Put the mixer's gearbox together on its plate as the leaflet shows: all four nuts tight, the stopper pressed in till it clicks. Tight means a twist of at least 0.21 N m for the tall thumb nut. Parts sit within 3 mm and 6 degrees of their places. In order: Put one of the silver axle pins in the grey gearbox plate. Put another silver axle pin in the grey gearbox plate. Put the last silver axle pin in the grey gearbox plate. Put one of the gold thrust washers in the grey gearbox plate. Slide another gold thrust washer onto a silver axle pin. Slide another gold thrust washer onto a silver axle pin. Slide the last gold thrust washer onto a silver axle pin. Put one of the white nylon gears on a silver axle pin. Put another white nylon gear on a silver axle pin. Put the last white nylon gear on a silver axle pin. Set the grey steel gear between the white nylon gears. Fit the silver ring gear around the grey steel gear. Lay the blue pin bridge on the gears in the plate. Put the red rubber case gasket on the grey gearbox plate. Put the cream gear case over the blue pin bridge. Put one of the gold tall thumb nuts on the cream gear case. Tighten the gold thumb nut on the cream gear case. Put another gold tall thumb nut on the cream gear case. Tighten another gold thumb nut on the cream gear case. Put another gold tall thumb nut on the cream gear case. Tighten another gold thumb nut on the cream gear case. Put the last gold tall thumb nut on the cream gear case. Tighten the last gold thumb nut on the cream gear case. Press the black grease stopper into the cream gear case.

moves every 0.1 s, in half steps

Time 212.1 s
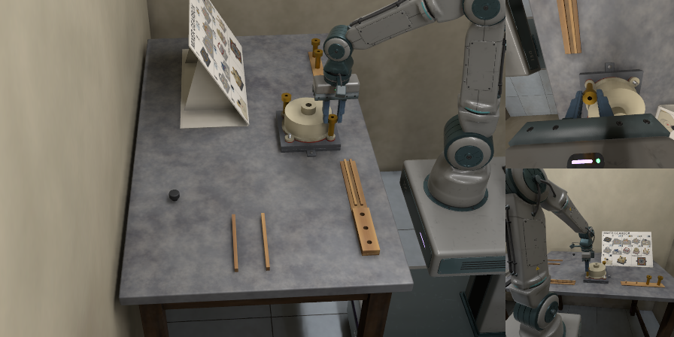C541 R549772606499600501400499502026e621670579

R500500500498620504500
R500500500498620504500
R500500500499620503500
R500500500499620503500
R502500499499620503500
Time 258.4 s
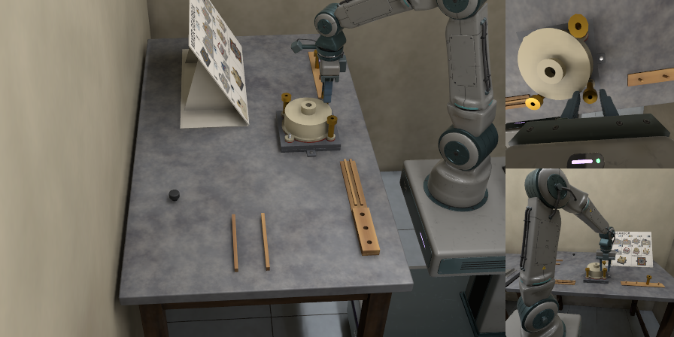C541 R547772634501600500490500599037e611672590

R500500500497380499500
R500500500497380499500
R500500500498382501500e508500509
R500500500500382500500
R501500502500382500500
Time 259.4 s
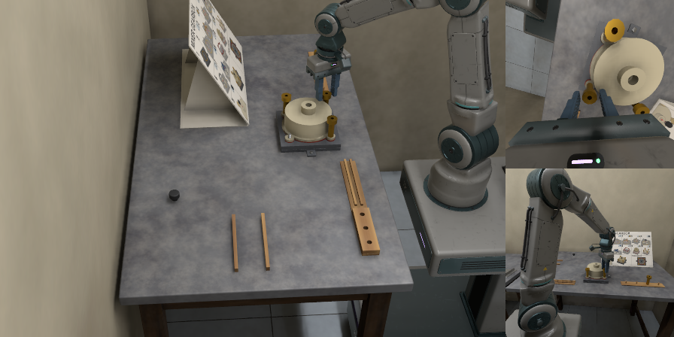C541 R547772634501600500412501452037e613672593

hold
hold
R500500500500510500464
R500500500501526502500
R500500500501562502500
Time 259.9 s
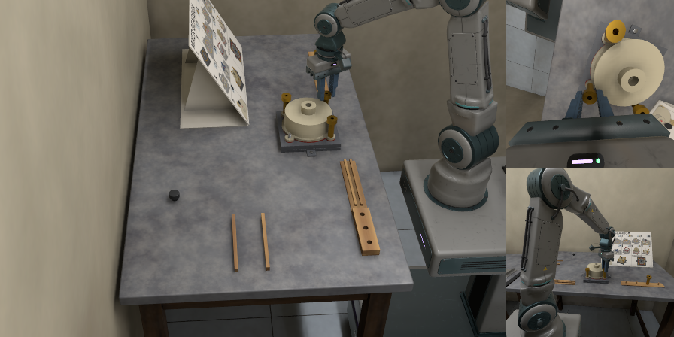C541 R547772634501600500410501457026e613672593

R500500500501596502500
R500500500500614500500
R500500500500618500500
R500500500503620501500
R500500500502620499500
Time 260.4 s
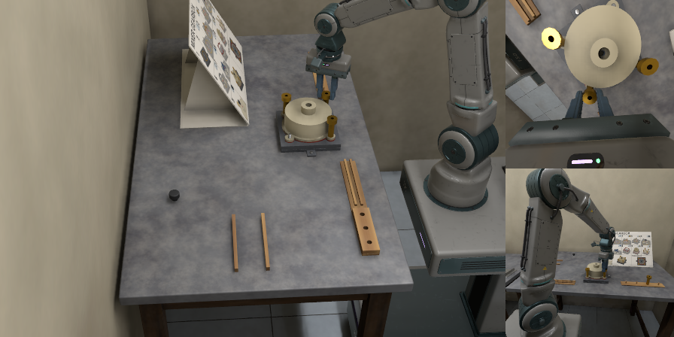C541 R547772634501600500407501537026e612672592

R500500500502620499500
R502500499503620501500
R502500499503618501500
R502500499502618499500
R502500499502620499500
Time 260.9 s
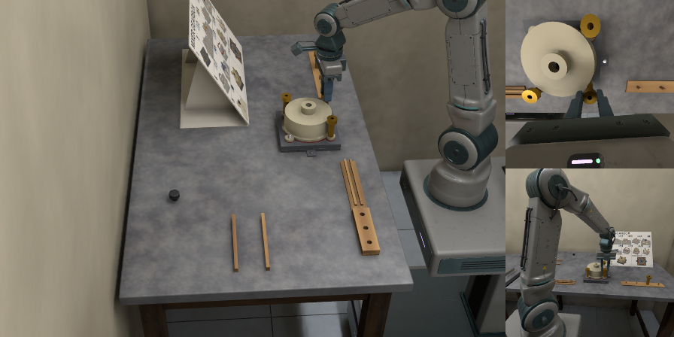C541 R547772634501600500495500600026e611672591

R502500499502616499500
R502500499502588499500
R502500499502560499500
R501500497502544499500
R502500496502540499500
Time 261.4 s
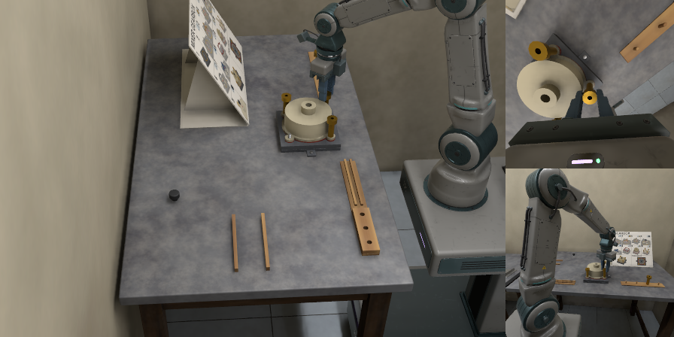C541 R547772634501600499562500579026e611672590

R502500496502538499500
R501500497502544499500
R501500497502570499500
R501500497502598499500
R501500497502614499500
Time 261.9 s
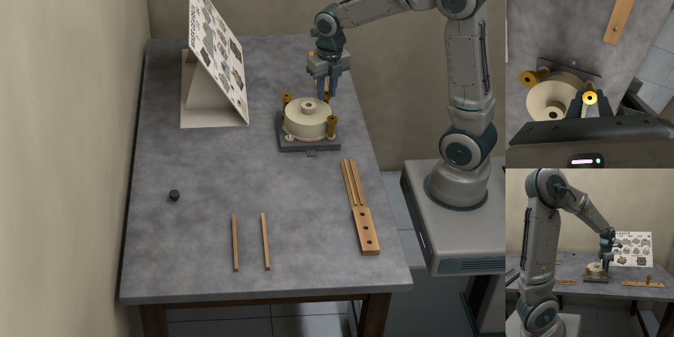C541 R547772634501600500594499535026e610672589

R501500497500618500500
R501500497500620500500e501500502
R500500496500620500500
R500500496502620499500
R500500496502618499500
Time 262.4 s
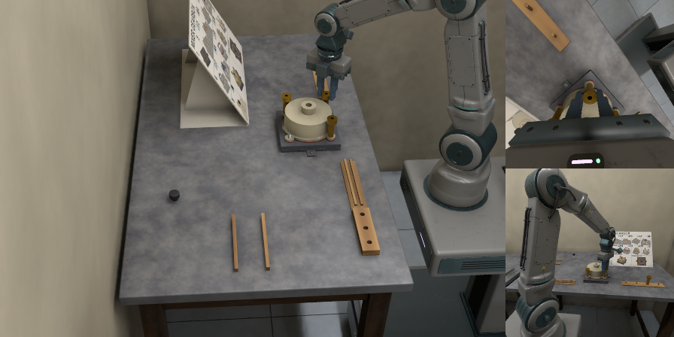C541 R547772634501600500578499437026e610672589

R498500497502618499500
R498500497501620502500
R499500498503620501500
R499500498503612501500
R499500498503572501500
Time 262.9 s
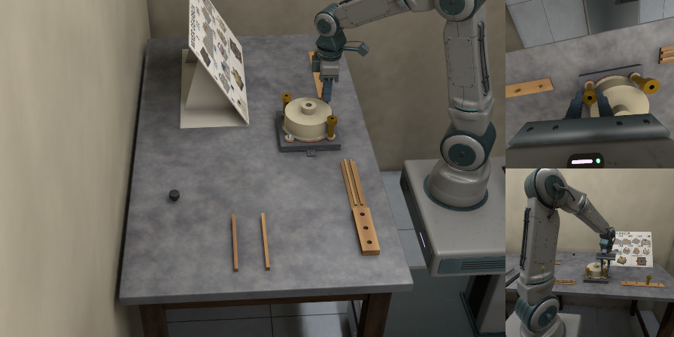C541 R547772634501600499487500401026e609672588

R499500498502530499500
hold
hold
R499500498500488500511
R499500498500474500500
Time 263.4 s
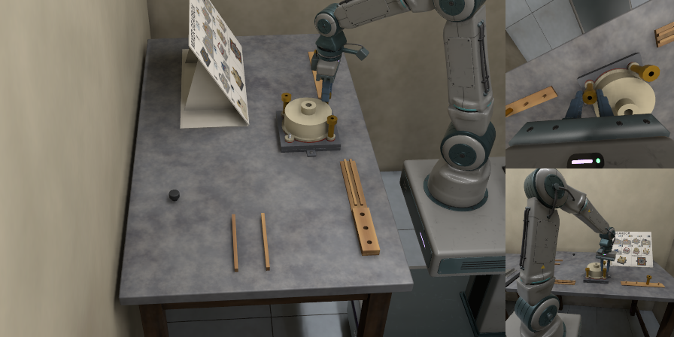C541 R547772634501600500476500403026e609672588

R499500498500438500500
R500500500500404500500
R501500502500384500500
R500498500500380500500
R500498500499380498500
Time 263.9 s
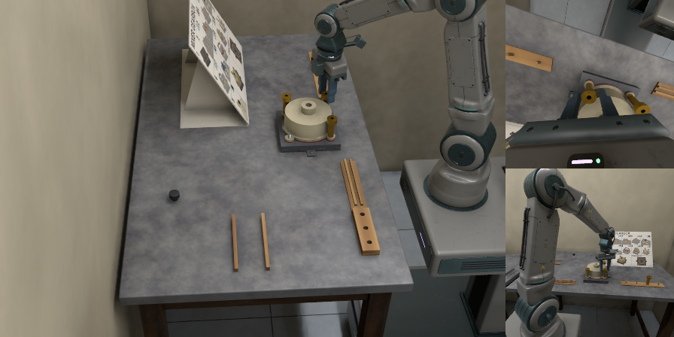C541 R547772633501600500551500414037e610672588

R500500500497382499500
R498502501497382499500
R500500500498380501500
R500500500500380500500
R500500500500380500500
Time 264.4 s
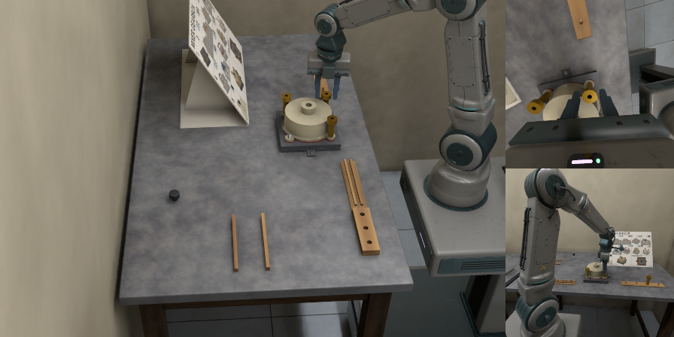C541 R547772633501600500600499501037e610672589

R500500500499382498500
R500500500497380499500
R500500500497380499500e506500510
R500500500500380500500
R501500502500382500500
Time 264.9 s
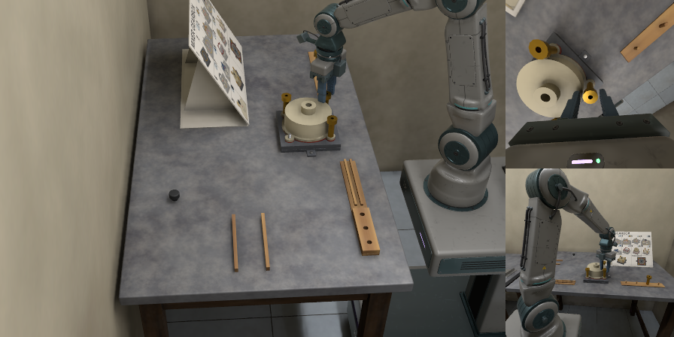C541 R547772634501600500550500587037e611672591

R500500500500382500500
R500500500497380499500
R500500500497380499500
R500498500500380500500
R500500500500382500500
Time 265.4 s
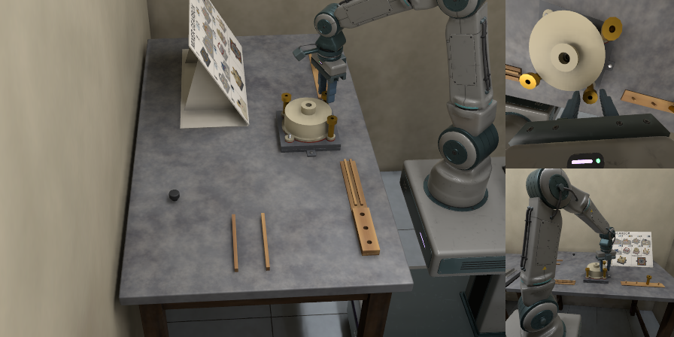C541 R547772634501600500450501587037e612672591

R500500500500382500500
R500500500499380498500
R500500500497380499500
R500500500498380501500
R500500500498382501500
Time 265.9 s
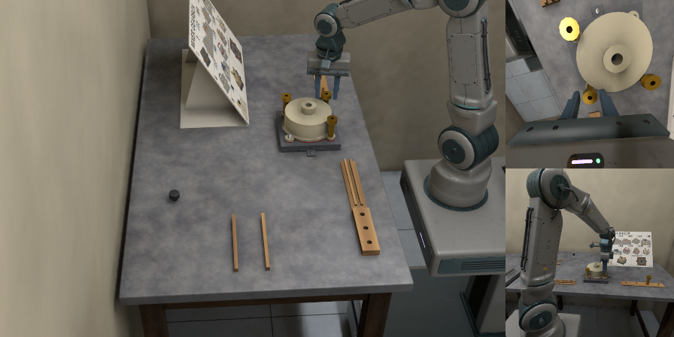C541 R547772634501600500400501501037e612672592

R500500500500388500500
R500500500500426500500
R500500500
hold
hold
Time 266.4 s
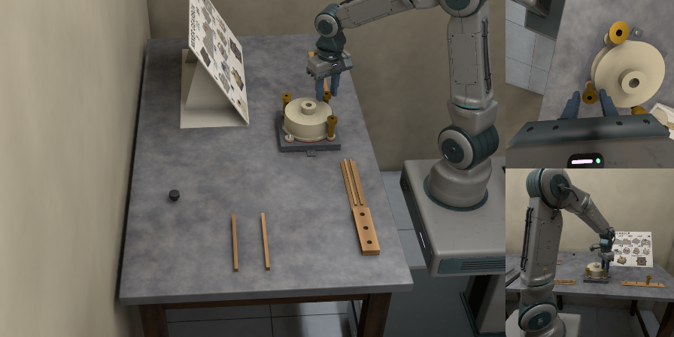C541 R547772634501600500413501450037e613672592

hold
R500500500500510500464
R500500500500526500500
R500500500500560500500
R500500500500594500500
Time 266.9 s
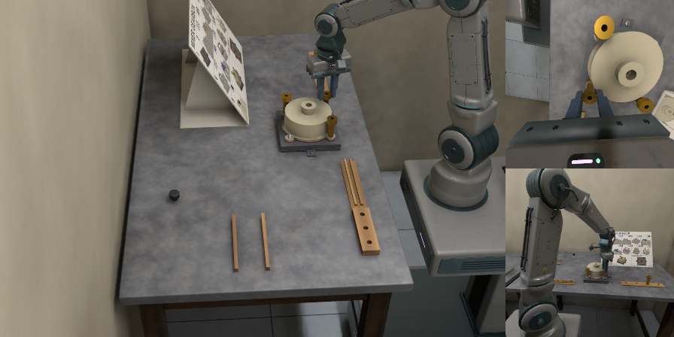C541 R547772634501600500403501476026e613672592

R500500500502614499500
R500500500502620499500
R500500500502620499500
R500500500503620501500
R500500500503620501500
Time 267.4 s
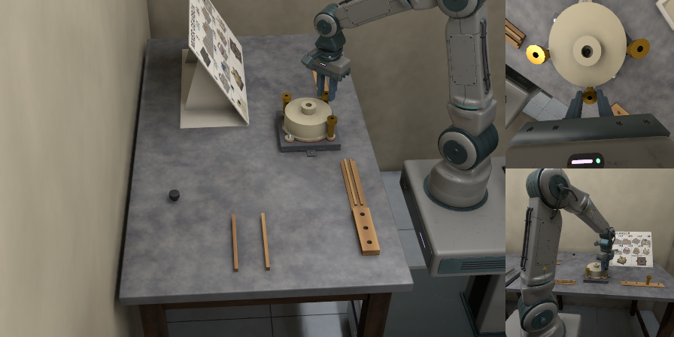C541 R547772634501600500423501564026e611672591

R502500499503620501500
R502500499502620499500e503500501
R502500499502620499500
R502500499502618499500
R502500499502618499500
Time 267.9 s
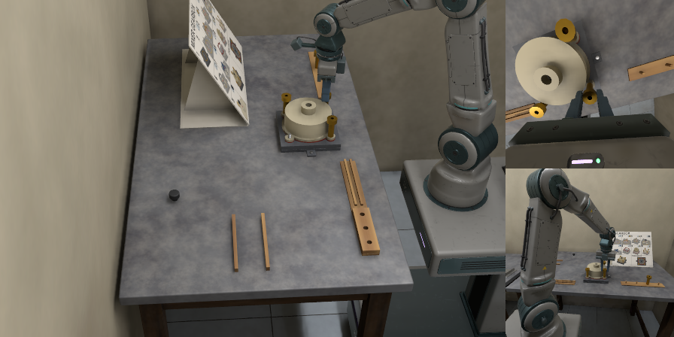C541 R547772634501600499526500597026e611672591

R503500498502620499500
R502500496502620499500
R502500496502620499500
R502500496502618499500
R501500497502618499500
